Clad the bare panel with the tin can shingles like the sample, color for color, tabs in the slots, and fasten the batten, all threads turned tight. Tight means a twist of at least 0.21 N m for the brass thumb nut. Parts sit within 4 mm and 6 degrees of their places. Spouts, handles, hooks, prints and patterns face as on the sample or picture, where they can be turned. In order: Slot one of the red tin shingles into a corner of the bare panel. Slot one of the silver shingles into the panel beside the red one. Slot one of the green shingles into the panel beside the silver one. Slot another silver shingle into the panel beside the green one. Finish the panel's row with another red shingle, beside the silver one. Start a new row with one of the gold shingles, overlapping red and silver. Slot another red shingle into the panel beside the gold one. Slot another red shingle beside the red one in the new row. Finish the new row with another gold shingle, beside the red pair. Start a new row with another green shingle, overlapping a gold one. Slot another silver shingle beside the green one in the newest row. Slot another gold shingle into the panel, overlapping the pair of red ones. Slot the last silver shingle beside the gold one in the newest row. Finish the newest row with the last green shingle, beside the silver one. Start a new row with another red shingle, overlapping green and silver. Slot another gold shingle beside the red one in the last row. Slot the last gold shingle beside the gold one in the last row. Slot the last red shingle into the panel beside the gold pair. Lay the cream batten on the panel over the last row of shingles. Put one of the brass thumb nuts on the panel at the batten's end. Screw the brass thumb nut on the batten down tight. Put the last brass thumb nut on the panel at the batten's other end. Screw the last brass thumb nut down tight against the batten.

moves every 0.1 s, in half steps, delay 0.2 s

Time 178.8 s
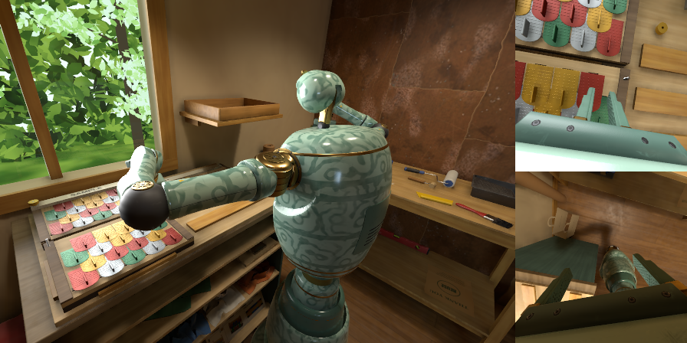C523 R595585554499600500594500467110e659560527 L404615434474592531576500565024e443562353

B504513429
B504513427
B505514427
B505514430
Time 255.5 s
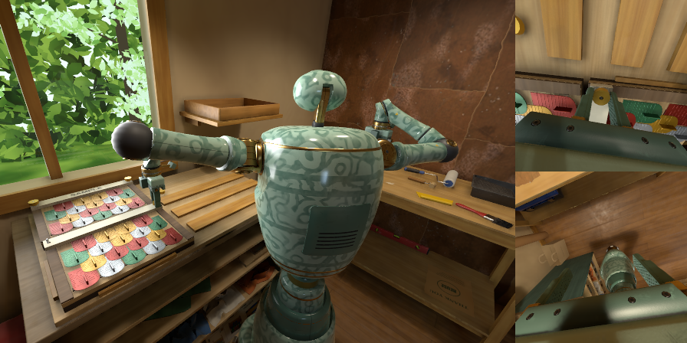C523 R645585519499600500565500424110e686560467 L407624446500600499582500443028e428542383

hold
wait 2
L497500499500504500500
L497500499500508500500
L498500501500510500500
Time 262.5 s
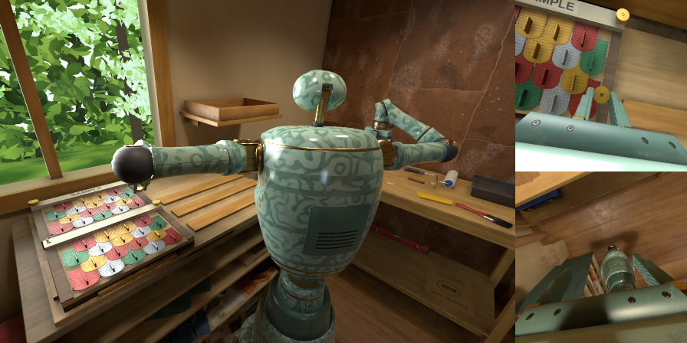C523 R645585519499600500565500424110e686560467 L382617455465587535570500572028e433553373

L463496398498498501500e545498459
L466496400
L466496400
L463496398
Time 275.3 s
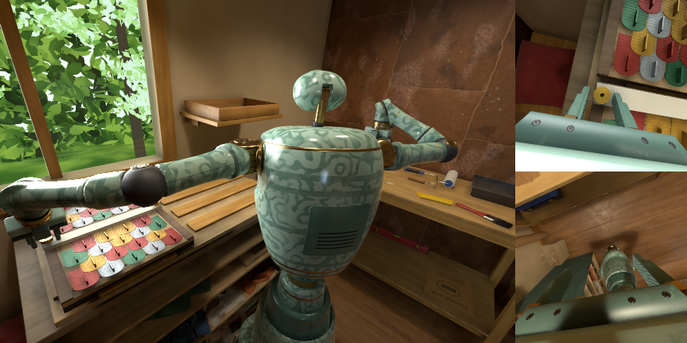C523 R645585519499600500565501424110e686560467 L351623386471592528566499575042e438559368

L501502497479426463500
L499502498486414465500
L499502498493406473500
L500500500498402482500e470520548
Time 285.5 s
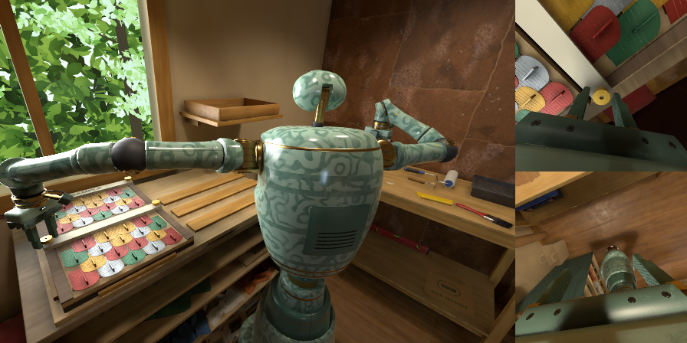C523 R645585519499600500565500424110e686560467 L350624387499600500491500400041e421554390

L502500499499560498500
L502500499501586497500
L501500497501606497500
L501500497499612498490
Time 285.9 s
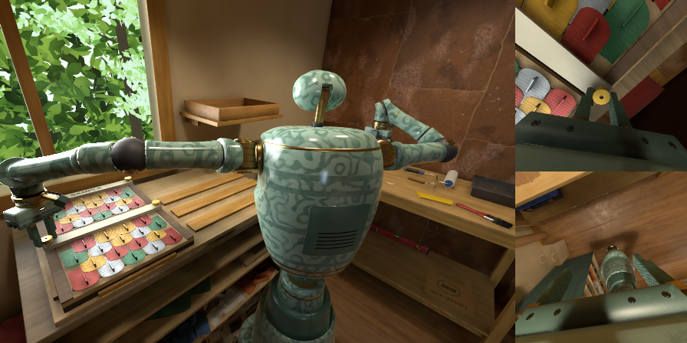C523 R645585519499600500565500424110e686560467 L350624387499600500459500409028e421554390

L501500497499614498500e502504495
L501500496499616498500
L499500496501616497500
L498500494499614498500
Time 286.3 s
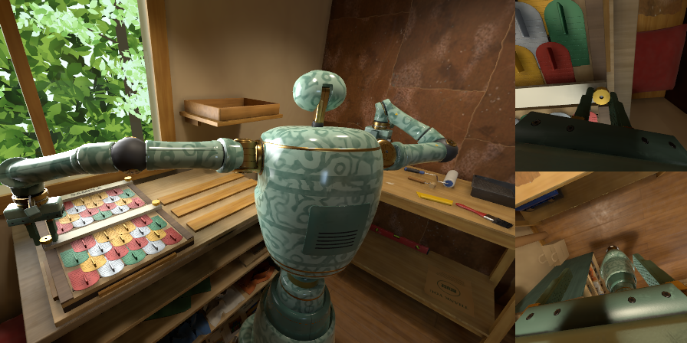C523 R645585519499600500565500424110e686560467 L351624387500600500404500471028e422554389

L498500494499608498500
L496500495499582498500
L496500495498554501500
L496500495498542501500
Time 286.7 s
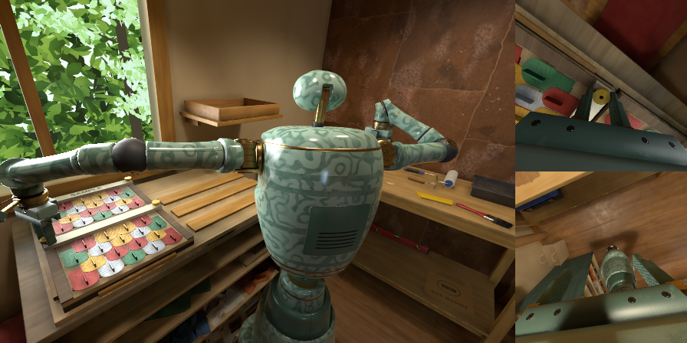C523 R645585519499600500565500424110e686560467 L351624387500600501414500551028e421554390

L496500495498538501500e499504498
L494498496498538501500
L494498496500544500500
L494500496500570500500
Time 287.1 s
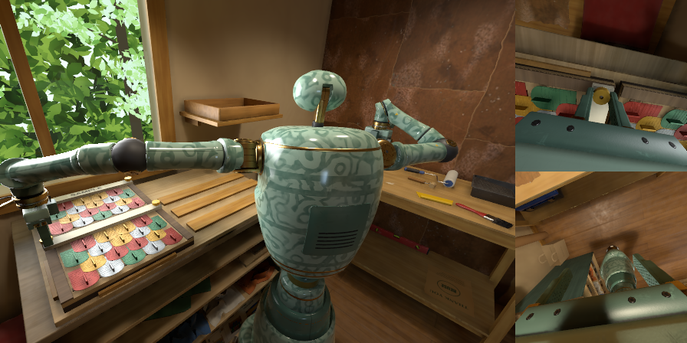C523 R645585519499600500565500424110e686560467 L351624387501600501435500576028e422554390

L494500496498598501500
L494500496500612500500
L494500496500616500500e501504497
L495500498500616500500
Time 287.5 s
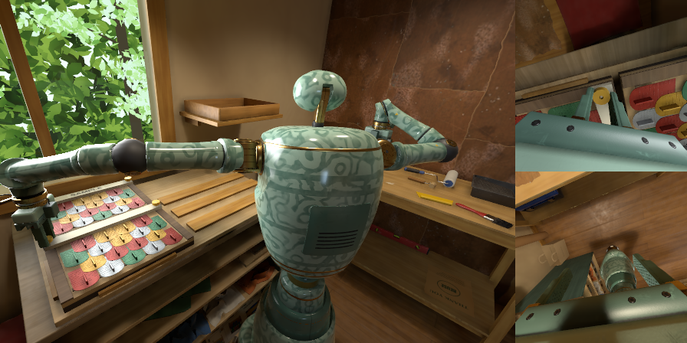C523 R645585519499600500565501424110e686560467 L352624386501600501490500599028e421555390

L495500498500614500500
L495500498502614499500
L496500499502616499500
L496500499501614497500e502508499
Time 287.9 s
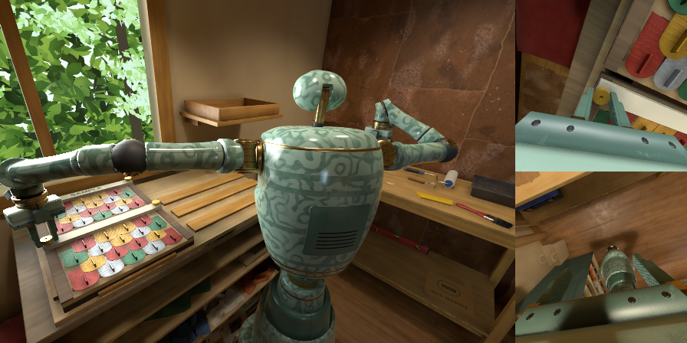C523 R645585519499600500565500424110e686560467 L351624386501600500570500571028e422555390

L497500499501614497500
L497500499501616497500
L497498499501612497500
L500498500499594498500
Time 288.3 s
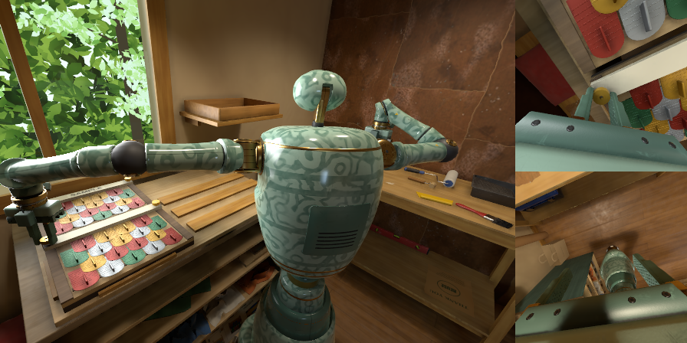C523 R645585519499600500565500424110e686559467 L351624386500600500600500491028e422555389

L500498500499572498500
L502498499499540498500
hold
hold
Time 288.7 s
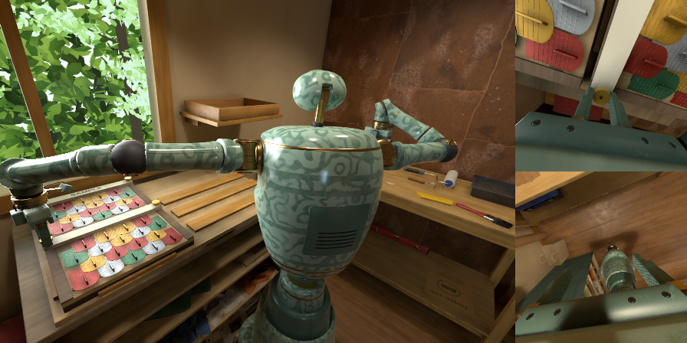C523 R645585519499600500565500424110e686559467 L351624386500600500574500433028e422555389

hold
L501498497499500498512
L502498499500494500500
L502500499498470501500
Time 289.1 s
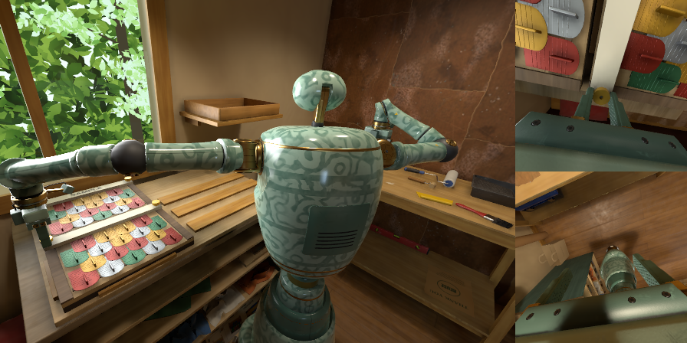C523 R645585519499600500565500424110e686559467 L351624386500600500572500431039e422555389

L500500500498442501500
L500500500500416500500e499506503
L500500500501398502500
L500500500499394503500
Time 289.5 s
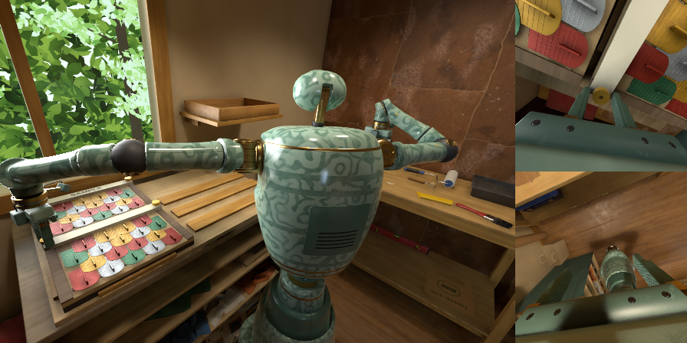C523 R645585519499600500565500424110e686559467 L351624386500600499594500466040e422555389

L500498500499392503500
L501498502501390502500
L500500500501392502500e501508497
L500500500499392503500
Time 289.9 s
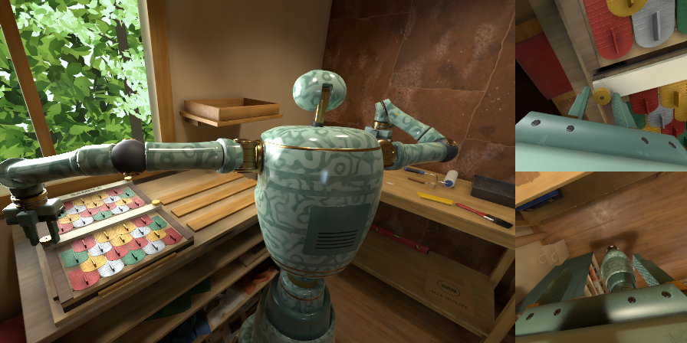C523 R645585519499600500565500424110e686559467 L351624386500600500589500546040e421554390

L500500500499392503500
L500498500501390502500
L500498500501392502500
L500500500499392503500
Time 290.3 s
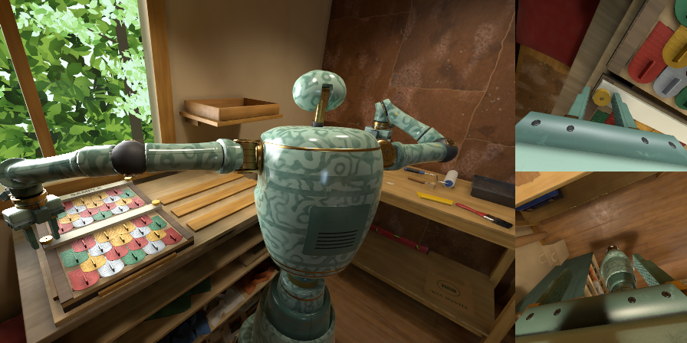C523 R645585519499600500565500424110e686560467 L351624386500600500525500597040e422555390

L500500500499392503500
L500500500501390502500
L500500500501392502500e499504498
L500498500498392501500
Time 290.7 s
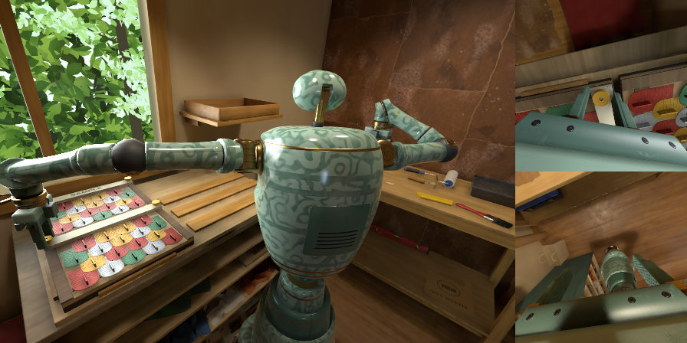C523 R645585519499600500565500424110e686560467 L351624386500600501445499583040e421554390

L500498500501392502500
L500500500501392502500
L500500500499392503500
L500500500498392501500e504502499
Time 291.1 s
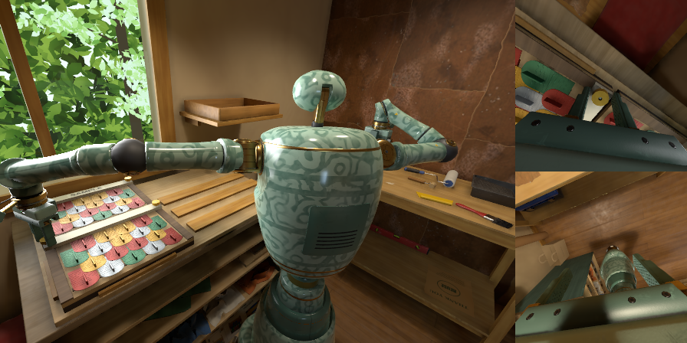C523 R645585519499600500565500424110e686560467 L351624386500600501401500515040e421554390

L500498500501390502500
L500500500501390502500
L500500500501392502500
L500498500499392503500
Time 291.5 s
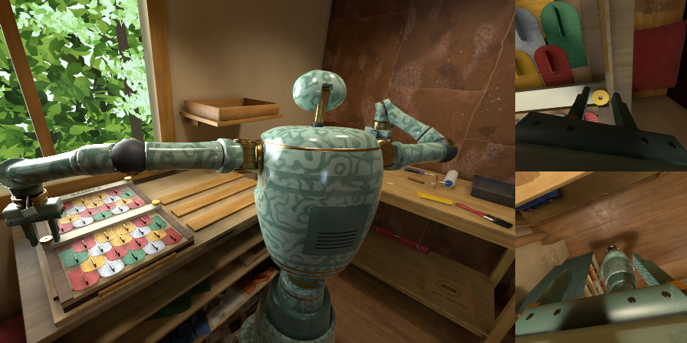C523 R645585519499600500565500424110e686560467 L351624386499600500422500437040e422554390

L502498499498396501500
L502500499500408500500e500506500
L500500500501428502500
L498500501501460502500
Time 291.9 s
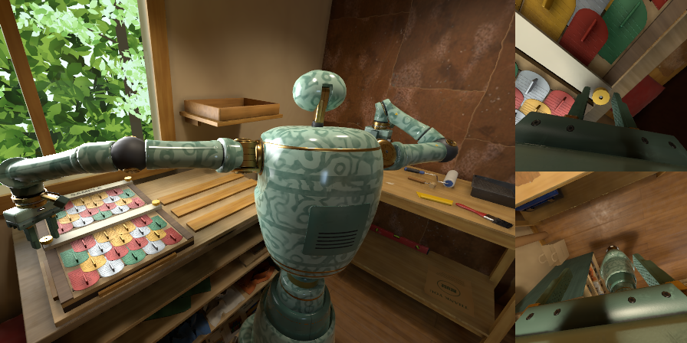C523 R645585519499600500565500424110e686560467 L351624386500600499489499401040e421554390

L500500500500488500500
hold
hold
L499498498500502500482
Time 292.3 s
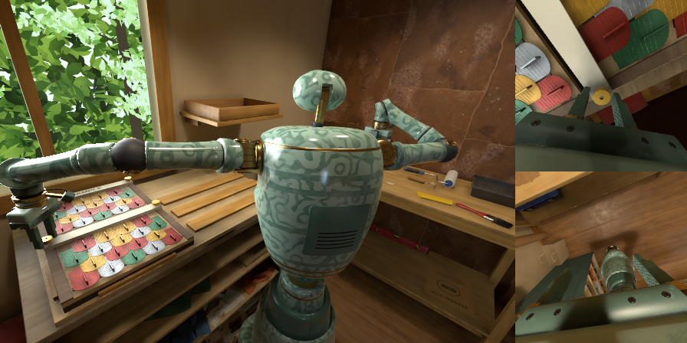C523 R645585519499600500565500424110e686560467 L351624387500600500507500400040e421554390

L500498500500508500500
L500498500500530500500
L500498500500558500500
L500498500502586499500
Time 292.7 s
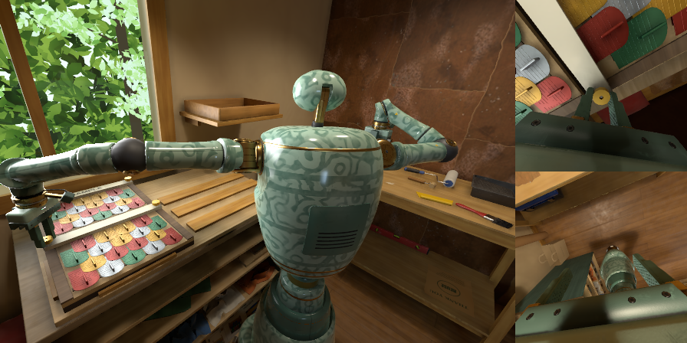C523 R645585519499600500565500424110e686560467 L351624386500600500496500400028e421554390

L499498498501606497490
L499498498499614498500
L499498498499614498500
L499498498499616498500e502506495
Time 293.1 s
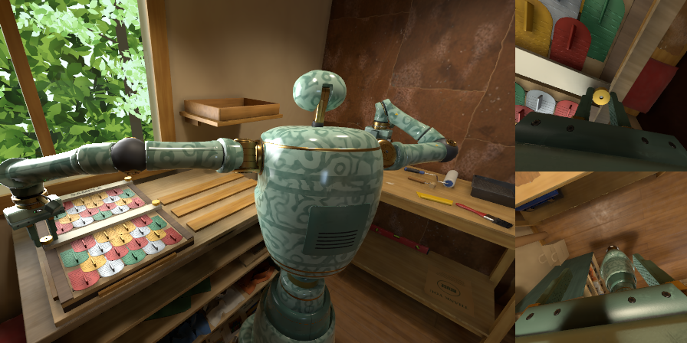C523 R645585519499600500565500424110e686560467 L351624387500600500429500429028e421554390

L499498496499616498500
L499498496501616497500
L498498494501616497500
L496498495499614498500
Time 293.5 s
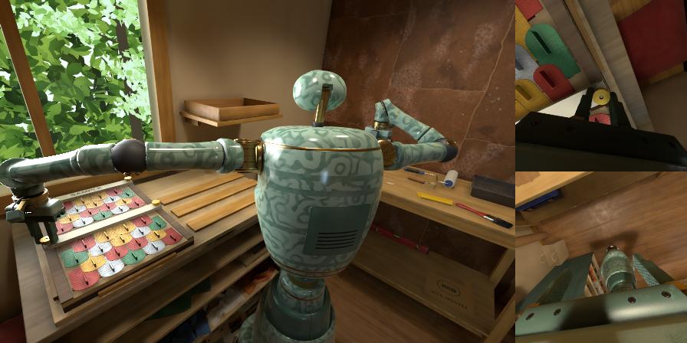C523 R645585519499600500565500424110e686560467 L351624387500600501401500510028e422554390

L496498495498610501500
L496498495500584500500
L495498498500552500500
L497498497498540501500
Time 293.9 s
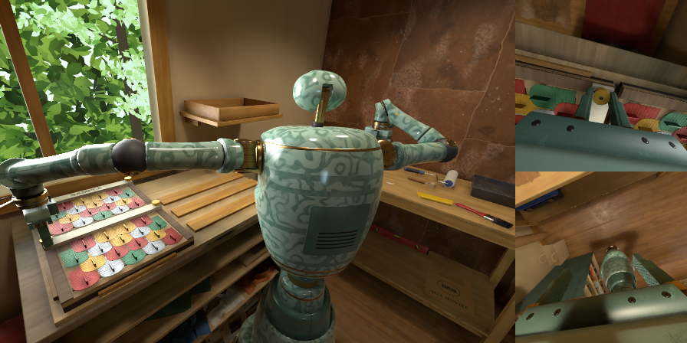C523 R645585519499600500565500424110e686560467 L351624387501600501436500577028e421554390

L499498498498538501500
L499498498500538500504
L499498498500544500500e501508496
L499498498500570500500
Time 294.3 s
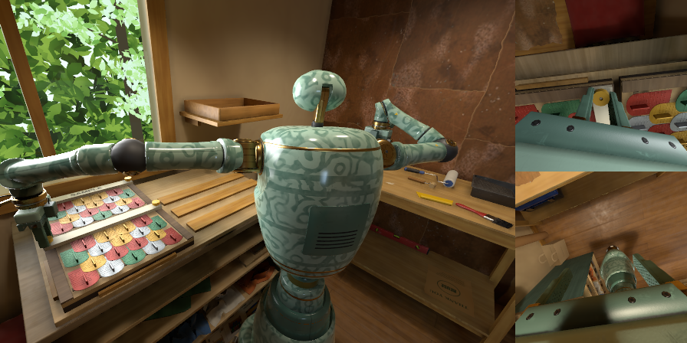C523 R645585519499600500565500424110e686560467 L351624386500600501462499593027e421554390

L499498498499598498500
L499498498499612498500
L499498498499610498500
L499498496499582498500
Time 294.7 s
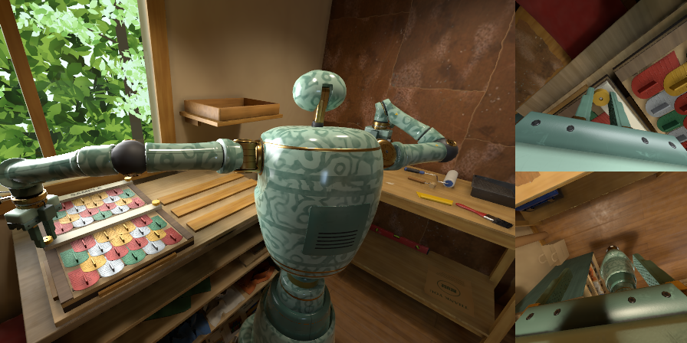C523 R645585519499600500565500424110e686560467 L351624386500600500529500596027e421555390

L499498496500554500500
L499498496500540500500
L499498496500538500500
L499498496500538500500
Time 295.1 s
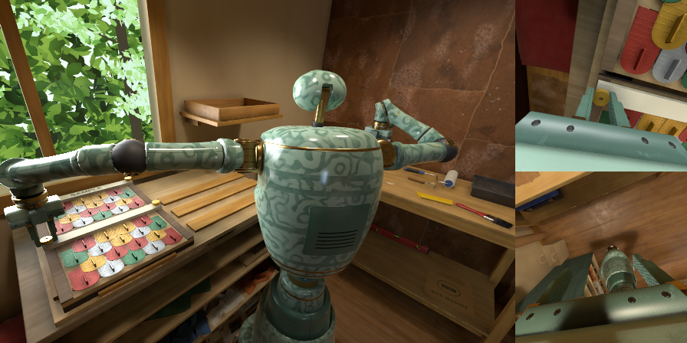C523 R645585519499600500565500424110e686560467 L351624387500600500571500571027e421555390

L499498496499542498500
L499498496499570498500e499508498
L499498496501600497500
L498498494501612497500
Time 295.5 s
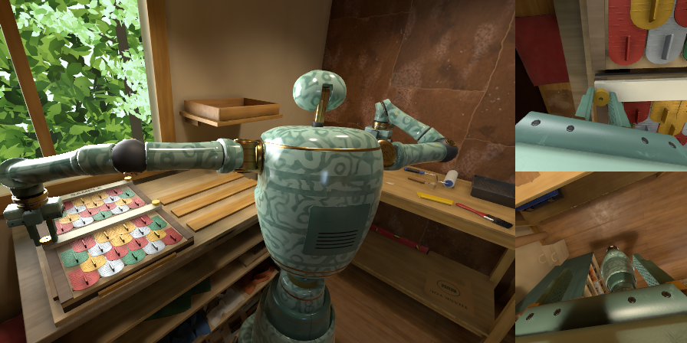C523 R645585519499600500565500424110e686560467 L351624387500600499593500537027e422555390

L498498494499608498500
L498498494499576498500
L498498494500540500500
L496498495498526501500
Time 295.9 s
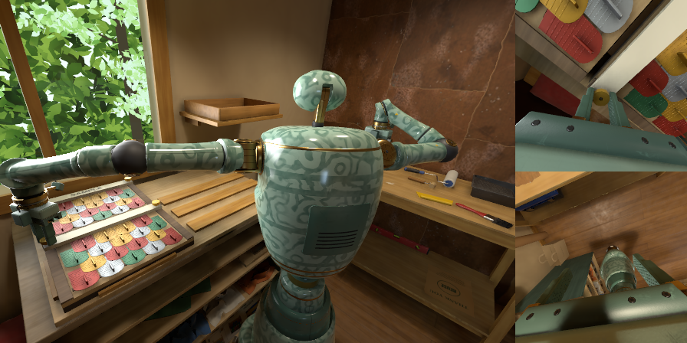C523 R645585519499600500565500424110e686560467 L351624387500600500594500465027e422555389

L496498495498522501500
L496498495498522501500
L496498495498520501500
L496498495498512501500
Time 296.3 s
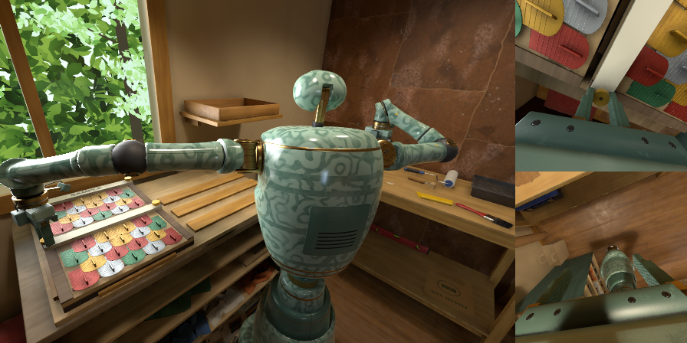C523 R645585519499600500565500424110e686560467 L351624387500600500585500448027e422555389

hold
hold
L499500498500500500500
hold
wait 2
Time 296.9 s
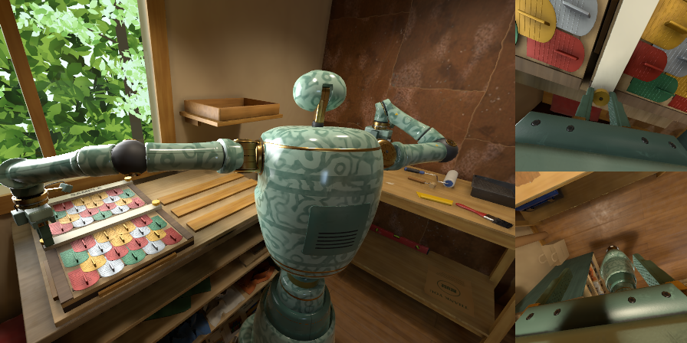C523 R645585519499600500565500424110e686560467 L351624387500600500582500442027e422555389

L500500500500500500500
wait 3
L499500498500500500514
L499500498500498500500
L497498497498492501500
L497498499498468501500
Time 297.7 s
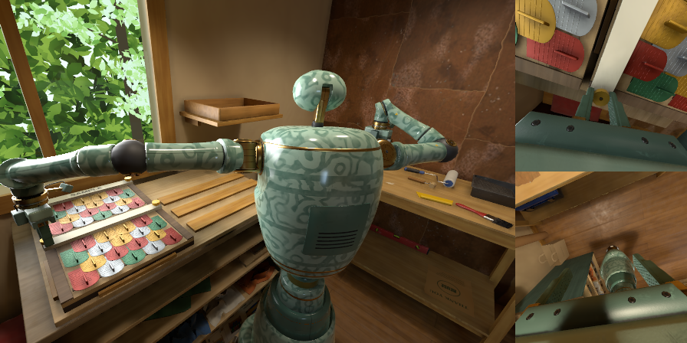C523 R645585519499600500565500424110e686560467 L351624386500600500582500443041e422555389

L499498498500440500500
L500500500501416502500
L501500502499398503500
L500500500499390503500
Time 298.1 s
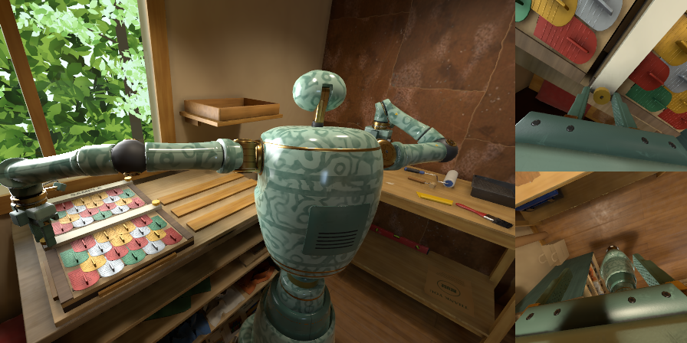C523 R645585519499600500565500424110e686560467 L351624386500600500598500482041e421555390

L500500500501388502500e500504500
L500500500501390502500
L500498500499390503500
L500498500499390503500
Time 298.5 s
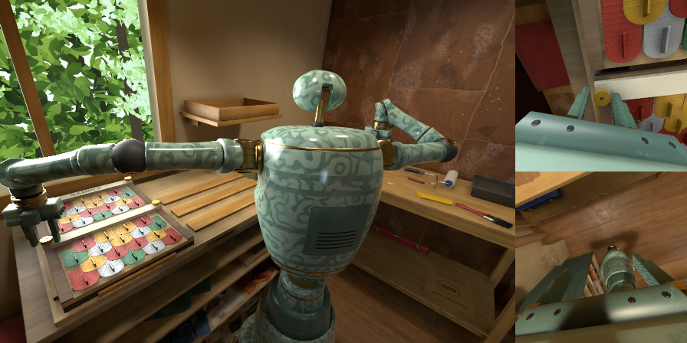C523 R645585519499600500565500424110e686559467 L351624386501600500579499562041e421555391

L500500500499388503500
L500500500501388502500e501502497
L500500500501388502500
L499498498499388503500
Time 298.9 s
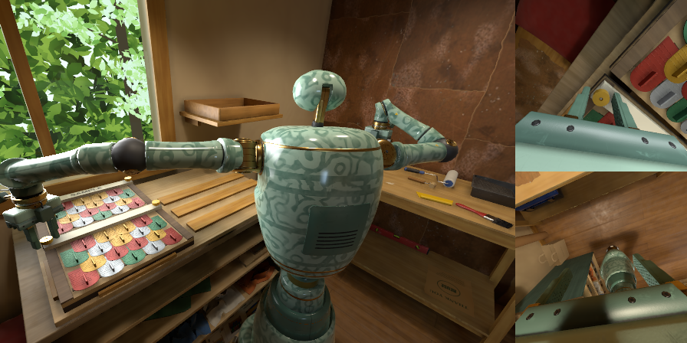C523 R645585519499600500565500424110e686559467 L351624387500600500505500600041e421554391

L500498500499390503500
L501500502499390503500
L502500499501388502500e501502496
L500500500501388502500
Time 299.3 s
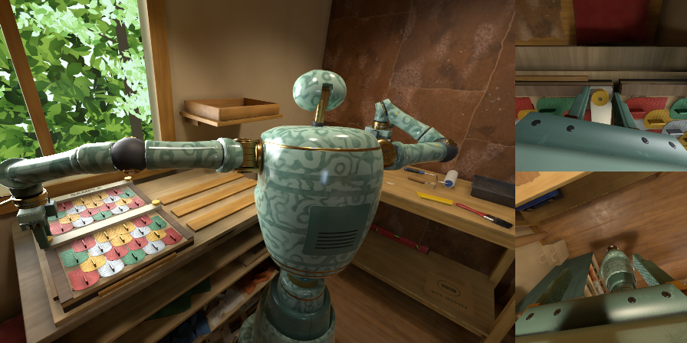C523 R645585519499600500565500424110e686559467 L351624387500600500428500569041e421553391

L500498500501388502500
L500498500498388501500
L500500500498388501500
L500500500501390502500e501502497
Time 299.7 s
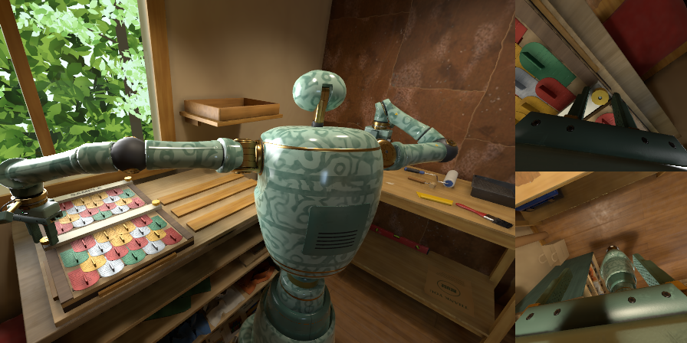C523 R645585519499600500565500424110e686560467 L351624387500600500400500491041e421553391

L500500500501388502500
L502500499501388502500
L500500500499392503500
L500498500499408503500
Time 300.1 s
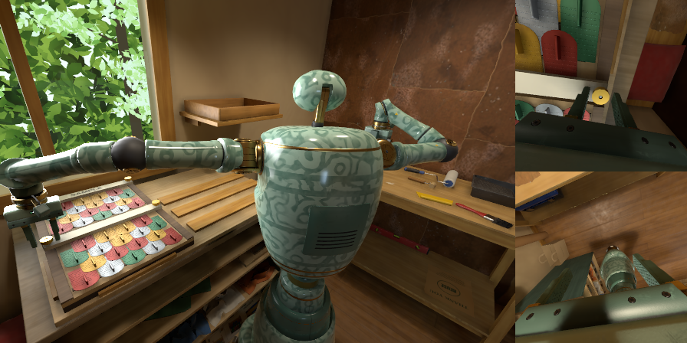C523 R645585519499600500565500424110e686560467 L351624387500600500442500419041e421553391

L500498500501428502500
L501500497500460500500
hold
L500500500
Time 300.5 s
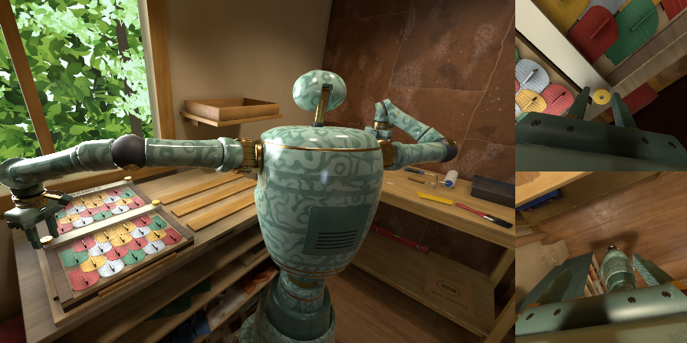C523 R645585519499600500565500424110e686560467 L351624387500600500492500400041e421552392

hold
L500498500500500500500
hold
L500500500500500500482
L501500497500502500500
L501500497500518500500
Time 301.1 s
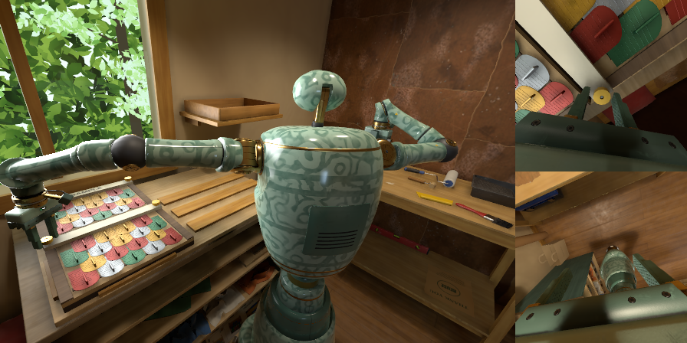C523 R645585519499600500565500424110e686560467 L350624387500600500492500400032e421552392

L502500499500544500500
L502500499501572497500e502508495
L501500497501598497500
L501500497501612497490
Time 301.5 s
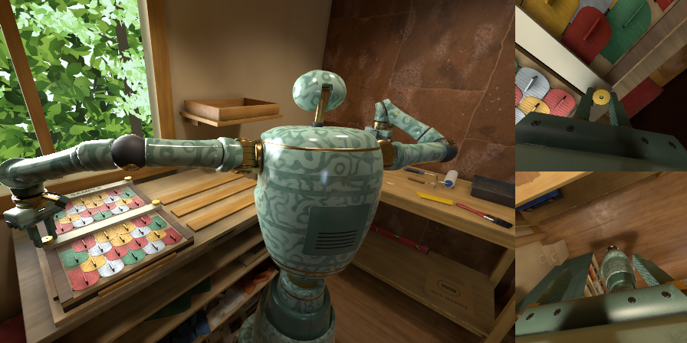C523 R645585519499600500565500424110e686560467 L350624387500600500461500408028e421553391

L501498497499614498500
L499498496499614498500
L499498496499614498500
L498498494499614498500
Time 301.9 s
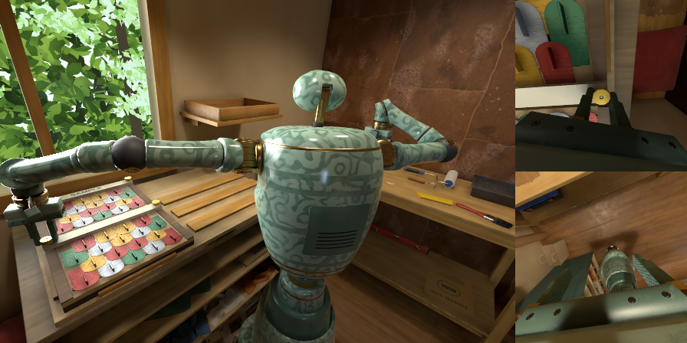C523 R645585519499600500565500424110e686560467 L351624387500600501405500470028e421553391

L498498494499616498500e501508496
L498498494499616498500
L496498495500614500500
L496498495500616500500
